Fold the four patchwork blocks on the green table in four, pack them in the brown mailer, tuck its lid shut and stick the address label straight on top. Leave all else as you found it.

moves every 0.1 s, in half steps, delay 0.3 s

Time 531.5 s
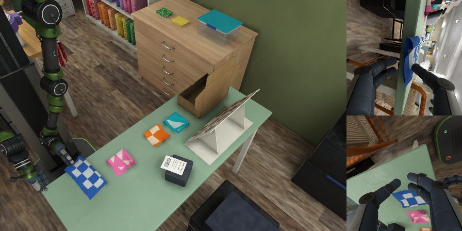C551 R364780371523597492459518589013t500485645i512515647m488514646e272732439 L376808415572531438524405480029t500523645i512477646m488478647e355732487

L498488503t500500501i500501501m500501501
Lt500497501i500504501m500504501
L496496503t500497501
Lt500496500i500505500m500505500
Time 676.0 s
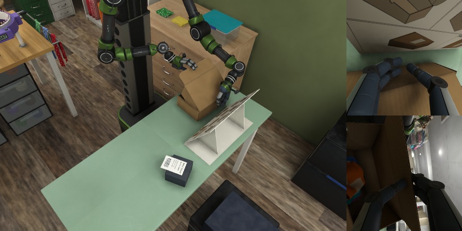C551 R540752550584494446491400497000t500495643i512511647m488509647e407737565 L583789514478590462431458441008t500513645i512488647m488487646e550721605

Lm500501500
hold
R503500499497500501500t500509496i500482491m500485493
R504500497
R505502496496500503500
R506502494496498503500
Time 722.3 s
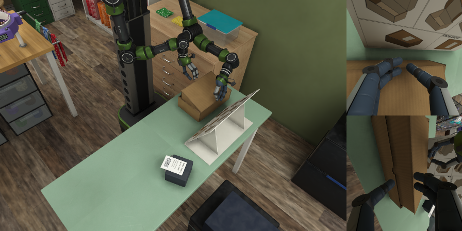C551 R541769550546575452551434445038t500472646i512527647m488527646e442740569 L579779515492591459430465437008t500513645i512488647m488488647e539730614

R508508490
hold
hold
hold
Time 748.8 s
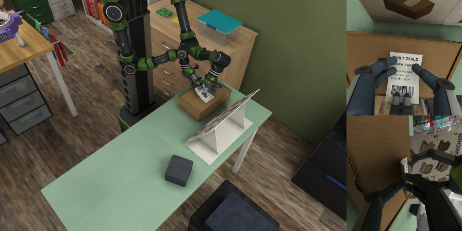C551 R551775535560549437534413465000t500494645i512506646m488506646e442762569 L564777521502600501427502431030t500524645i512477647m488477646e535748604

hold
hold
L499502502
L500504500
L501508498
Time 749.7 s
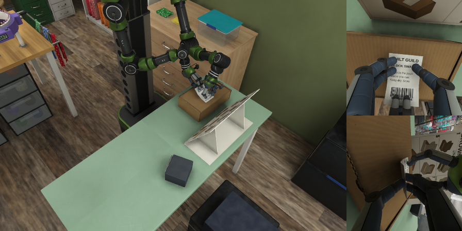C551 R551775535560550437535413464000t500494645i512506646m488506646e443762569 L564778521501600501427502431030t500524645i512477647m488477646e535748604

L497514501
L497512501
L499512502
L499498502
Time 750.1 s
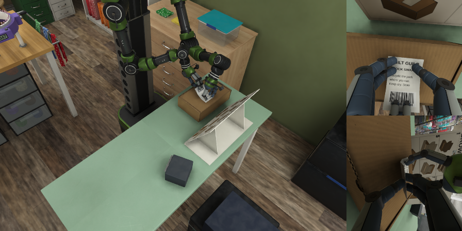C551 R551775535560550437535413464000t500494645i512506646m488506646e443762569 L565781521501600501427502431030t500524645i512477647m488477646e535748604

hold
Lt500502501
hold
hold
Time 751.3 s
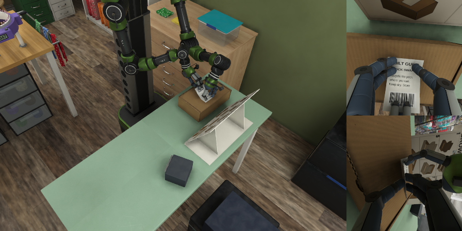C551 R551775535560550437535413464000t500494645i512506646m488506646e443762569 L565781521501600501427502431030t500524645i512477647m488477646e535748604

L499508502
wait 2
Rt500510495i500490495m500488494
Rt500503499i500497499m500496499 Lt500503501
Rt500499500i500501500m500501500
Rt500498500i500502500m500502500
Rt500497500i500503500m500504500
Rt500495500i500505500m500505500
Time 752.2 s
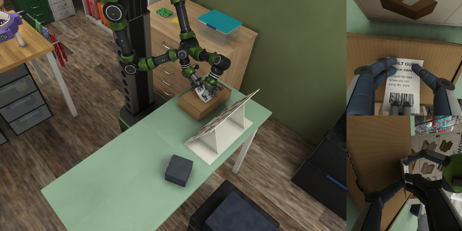C551 R551775535560550437535413464000t500493645i512507647m488506647e443762569 L565781521501600500427501431029t500523645i512477647m488477646e535748604

Rt500495500i500504500
Rt500495500
Rt500495500i500502500m500502500 Lt500503502
R496498503
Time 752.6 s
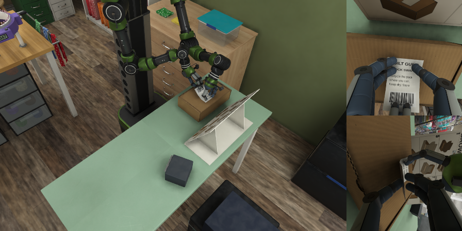C551 R551775536560550437535413464004t500489645i512510647m488510647e443762569 L565781521501600500427501431029t500524645i512477647m488477646e535748604

R494496506t500495501i500503500m500503500 Lt500504502
R490494510
R486492513t500496500i500504500m500504500
R483490518498500499500 L499508502
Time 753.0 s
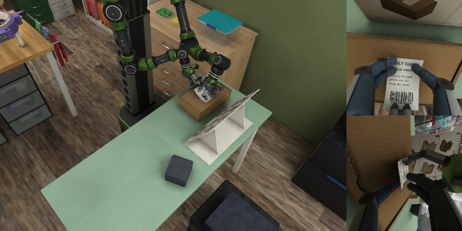C551 R550775536560550437535413464012t500484645i512513647m488513647e443762569 L565781521501600500427501431029t500523646i512477647m488477646e535748604

R479486521t500498499i500503500m500503500
R478486522497500496500t500500499i500502500 Lt500504501
R478486522497500496500t500500499i500502500m500502500
R482488520t500501499
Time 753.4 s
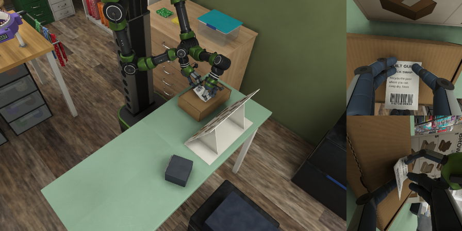C551 R549774537560550437534413464021t500478646i512516647m488516647e441762569 L565781520501600500427501431030t500524646i512477647m488477646e535748604

R486490517497500498500t500502499 L501508503
R489494512498500499500
Rt500502500 Lt500502500
hold
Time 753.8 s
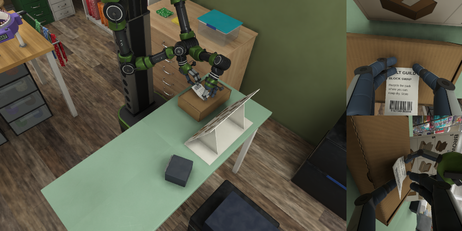C551 R546772540561548436533412465024t500478645i512518647m488518647e438762569 L565781520501600500427501431031t500525646i512477647m488478646e535748604

L499508502t500501500
Rt500501500
Rt500499500i500499500m500499500 Lt500500501
Rt500502499i500498499m500497499 L498506503
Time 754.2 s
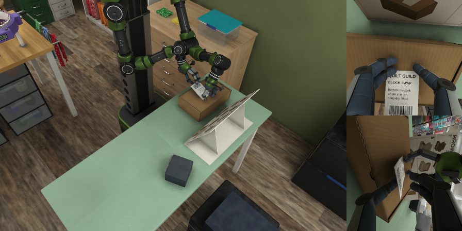C551 R545772541561547436533412466022t500480645i512519647m488519647e437762570 L565781521501600500427501431032t500526646i512477647m488477646e535748604

R499502502t500505499i500496499m500495499 L498502503t500499500
R497504501t500507498i500495498m500494498 L495498504t500499500
R496506503t500506498i500495498 L494492506
R495506504t500502499i500497499 L493486508504500497500
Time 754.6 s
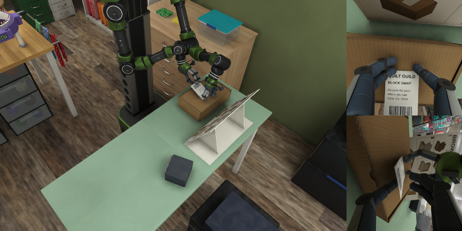C551 R545772541561547436533412466020t500481645i512518646m488517646e437762570 L565781520501600500427501431031t500525646i512477647m488477646e535748604

R495506504t500501500 L493480505
R495506504 L493480505
R495506504t500501500 L494484503
Rt500499500 L496488503
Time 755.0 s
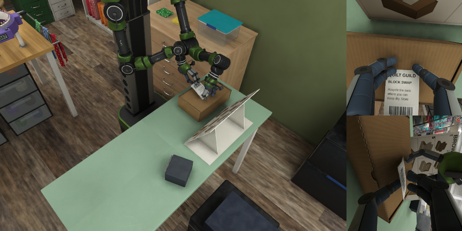C551 R545773541561547436533412466009t500487643i512513644m488512645e436762570 L564780521502600501427502431030t500525646i512477647m488477646e535749604

R496504503t500501500
Rm500499500
Rt500503499i500497500m500497499
R499500502
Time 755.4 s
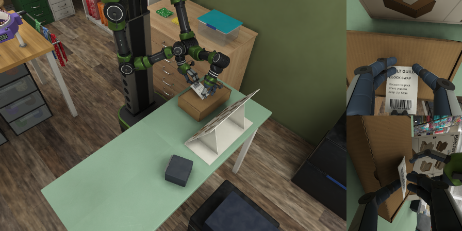C551 R544773542561547436533412466009t500487643i512513645m488512645e435762570 L564778522502600502427503431030t500525646i512477647m488477646e535748604

Rt500503500i500497500m500497500
Rt500502500i500498500m500498500
Rt500502500i500498500m500498500
Rt500502500i500498500m500497500
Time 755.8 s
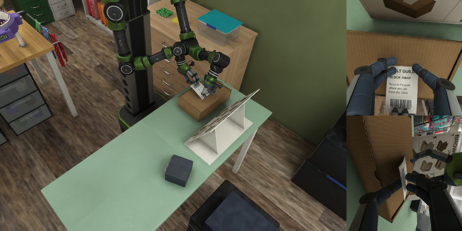C551 R544774542561547436533412466004t500489642i512510645m488510644e435762570 L564777522502600502427503431030t500525646i512477647m488477646e535748604

Ri500498500
Rt500502500i500498500
Rt500502499i500497499m500498499
Rt500503499m500497499
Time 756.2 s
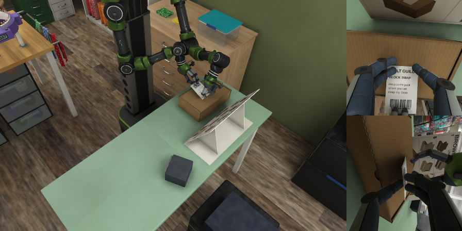C551 R544774542561547436533412466000t500491643i512508645m488507644e435762570 L564777522502600502427503431030t500525646i512477647m488477646e535748604

hold
hold
hold
hold
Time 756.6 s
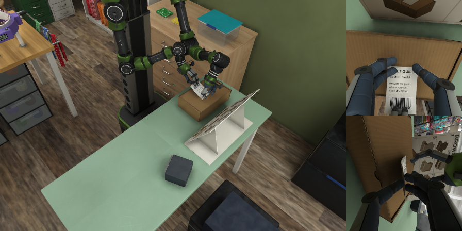C551 R544774542561547436533412466000t500492643i512507645m488507644e435762570 L564777522502600502427503431030t500525646i512477647m488477646e535748604

R500500500
R502500497
R506500494497500501500
R509498491
R511498492496502503500
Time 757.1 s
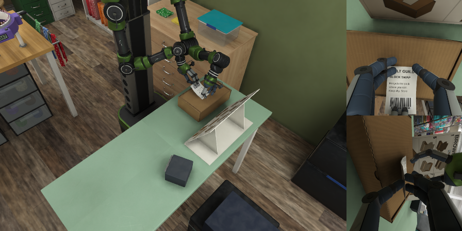C551 R544774542561547436533412466000t500492643i512507645m488506645e435762570 L564777522502600502427503431030t500525646i512477647m488477646e535748604

R512500491498502503500
R512500491498502503500
R510500490
R510502490498500503500
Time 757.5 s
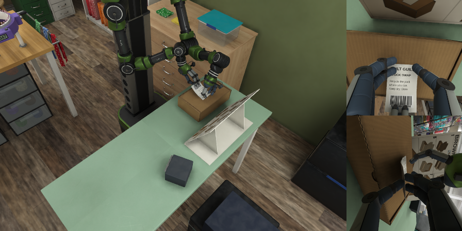C551 R546774541560547435533412467000t500492643i512507645m488506645e437762570 L564777522502600502427503431030t500525646i512477647m488477646e535748604

R510502490
R510502490497502501500
R510504490497502501500
R508504490
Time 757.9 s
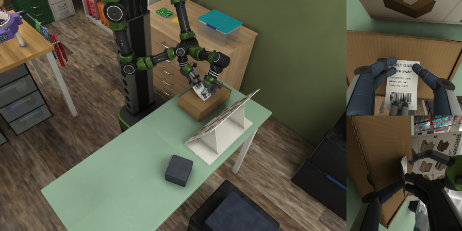C551 R548774539559547435534412467000t500492643i512507645m488506645e440762570 L564777522502600502427503431030t500525646i512477647m488477646e535748604

R506504494
hold
hold
hold
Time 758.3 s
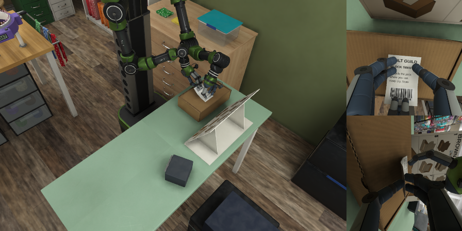C551 R549775537558547433535412468000t500492643i512507645m488506645e442762569 L564777522502600502427503431030t500525646i512477647m488477646e535748604

L499500502
L500504500
L500508500
L500510500
L500512500
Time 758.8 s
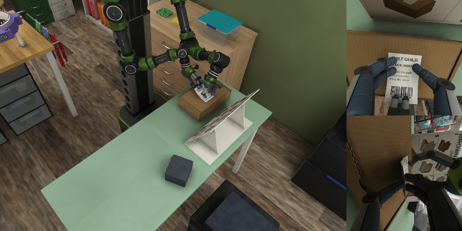C551 R550775537558547433535412468000t500492643i512507645m488506645e442762569 L564777522502600502427503431030t500525646i512477647m488477646e535748604

L500512500
L500514500
L500514500
L500514500
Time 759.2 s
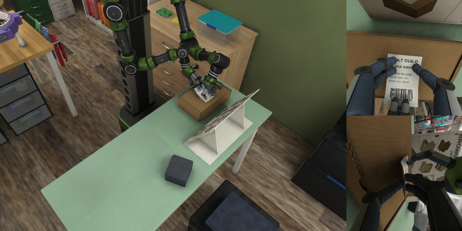C551 R550775537558547433535412468000t500492643i512507645m488506645e442762569 L564779521502600502427503431030t500525646i512477647m488477646e535748604

L499498502
Rt500503499i500498500
hold
hold
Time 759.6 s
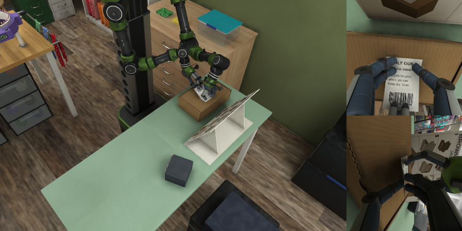C551 R550775537558547433535412468000t500492643i512507645m488506645e442762569 L564781521502600502427503431030t500524645i512477647m488477646e535749604

Rt500503499i500497499
hold
hold
L497502501
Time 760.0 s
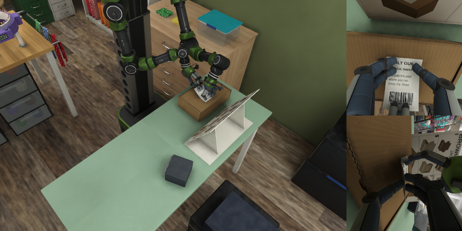C551 R550775537558547433535412468000t500492643i512508645m488506645e442762569 L564781521502600502427503431030t500524646i512477647m488477646e535749604

L499504502
L499508502
L499510502
Ri500497499
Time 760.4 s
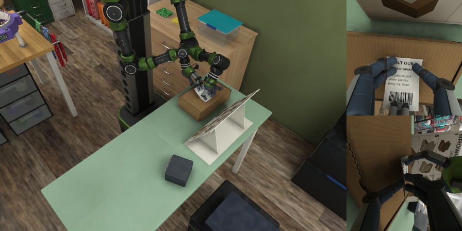C551 R550775537558547433535412468000t500492643i512507645m488506645e442762569 L564781521502600502427503431030t500524646i512477647m488477646e535749604

hold
Rt500504499
L501506503
hold
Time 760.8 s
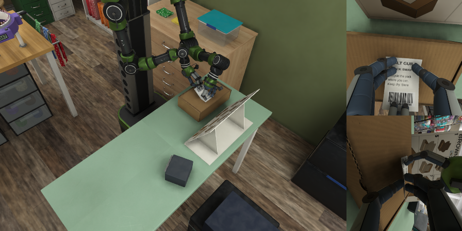C551 R550775537558547433535412468000t500492643i512507645m488506645e442762569 L564781521502600501427502431029t500524645i512477647m488477646e535749604

Ri500496498m500496499
hold
hold
Rt500503499i500497499m500498499 Lt500501501
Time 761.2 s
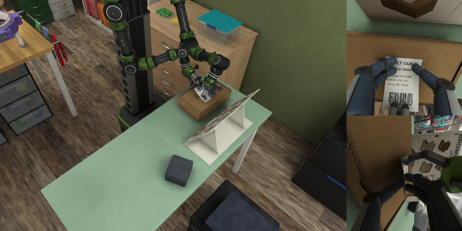C551 R550775537558547433535412468000t500493643i512507645m488507645e442762569 L564781521502600501427502431029t500524645i512477647m488477646e535749604

Rt500501500i500499500m500499500
Rt500499500i500501500m500501500
Rt500497500i500503500m500503500
Rt500496500i500504500m500504500
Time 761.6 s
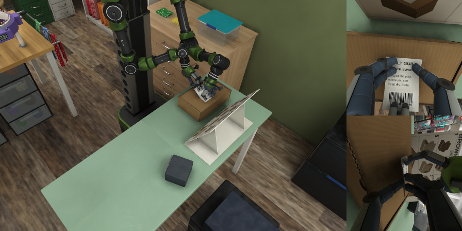C551 R550775537558547433535412468000t500492644i512507645m488506645e442762569 L564781521502600501427502431029t500524645i512477647m488477646e535749604

Rt500496500i500505500m500505500 L499508502503498499500
Rt500496500i500503500
L499506502
hold
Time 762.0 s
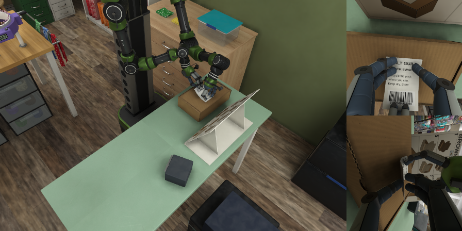C551 R550775537558547433535412468004t500489644i512510645m488509645e442762569 L564781521502600501427502431030t500524645i512477647m488477646e535749604

hold
Lt500502501
hold
hold
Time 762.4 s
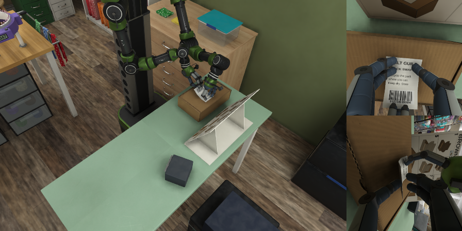C551 R550775537558547433535412468009t500486644i512512645m488512645e442762569 L564781521502600502428502431029t500524645i512477647m488477646e535749604

hold
hold
R496498503t500501500
hold
